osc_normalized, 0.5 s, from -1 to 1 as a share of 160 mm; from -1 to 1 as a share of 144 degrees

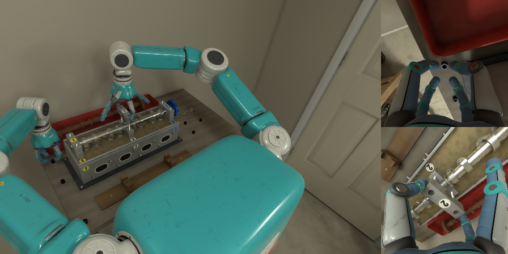R 498 -36 194, 0 0 -100, 100 -3 0, 74, tips 0 -44 123, 83 0 118, 0 44 123, -96 0 108. L 595 216 35, 0 0 -100, 45 -89 0, 29, tips 0 21 123, 21 0 123, 0 -21 123, -21 0 123. Base. Camera -132 300 732, 52 -57 -64, -66 -74 12

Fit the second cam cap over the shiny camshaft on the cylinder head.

[-0.005, -0.001, -0.212, 0.000, 0.000, 0.000, 0.06, 0.000, 0.000, 0.000, 0.000, 0.000, 0.000, 0.000, 0.000, 0.000, 0.000, 0.000, 0.000, 0.000, 0.000, 0.000, 0.000, 0.000, 0.000, 0.55, 0.000, 0.000, 0.000, 0.000, 0.000, 0.000, 0.000, 0.000, 0.000, 0.000, 0.000, 0.000, 0.000, 0.000, 0.000]
